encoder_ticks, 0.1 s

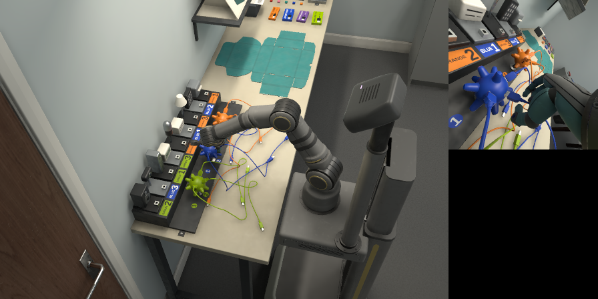R joints 15 28 14 100 -50 66 113, 477 -132 110, -7 -1 -100, 0 -100 1, 11, tips 14 23 91, 14 56 92, 6 36 62. Torso joints 573. Base. Camera 52 958 1491, 23 -60 -77, -96 -28 -7
2215,2372,2204,3183,1479,2795,3335,11,14,23,91,14,56,92,6,36,62,573,0,0,2048

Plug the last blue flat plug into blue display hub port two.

2215,2371,2205,3184,1479,2795,3335,5,14,28,91,14,51,92,6,36,62,573,0,0,2048
